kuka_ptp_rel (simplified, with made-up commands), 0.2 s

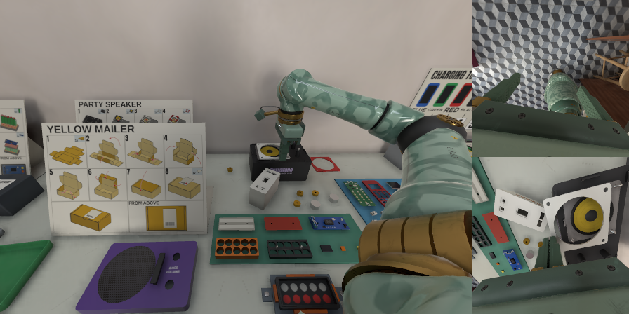R joints -40 91 66 106 139 -127 15, 420 -496 952, 0 -1 -100, 74 -68 1, 1. L joints 64 137 -56 135 139 -87 64, 239 479 958, 1 0 -100, 57 -82 1, 110. Torso joints 212. Base. Head -44 34. Camera 188 -61 1263, 60 -58 -56, -69 -72 0

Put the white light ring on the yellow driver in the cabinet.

R: PTP_REL {A1 -0.01, A2 0.21, A3 -0.15, A4 -0.20, A5 -0.12, A6 0.26, A7 -0.18}
R: GRIP(0.0)
L: PTP_REL {A1 -0.04, A2 -0.05, A3 0.03, A4 -0.02, A5 -0.01, A6 0.00, A7 0.03}
